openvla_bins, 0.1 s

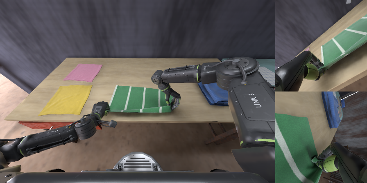R 218 97 601, 1 96 29, 99 -5 16, 0, tips 16 38 124, 22 52 126, 4 49 125, -13 47 122, -27 49 109. L -190 124 587, 0 37 93, -1 93 -37, 0, tips 15 -40 124, 21 -50 126, 5 -49 126, -13 -47 122, -27 -49 109. Base. Head 0 49. Camera 1359, 0 -66 -75

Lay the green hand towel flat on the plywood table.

128 128 131 128 128 128 0 128 128 128 128 128 128 128 128 128 128 128 128 128 128 128 128 129 128 129 128 128 0 128 128 128 128 128 128 128 128 128 128 128 128 128 128 128 128 128 128 128 128
